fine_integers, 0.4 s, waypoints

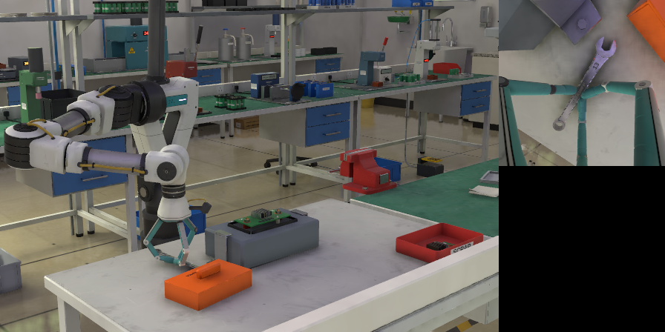R 427 -308 -13, 0 0 -100, 21 -98 0, 8, tips 0 -17 167, 3 4 167, -8 5 165. Base. Camera 1727 -1413 671, -67 71 -23, 73 68 -1
42742,-30795,-1279,-31217,-3390,22,762,0,-1677,16720,270,405,16659,-758,482,16499,0,0,0

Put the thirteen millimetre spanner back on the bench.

42743,-30808,-2051,-31204,-3375,-4,0,0,-781,16298,-13,-471,16317,-557,229,16311,12,-6,3
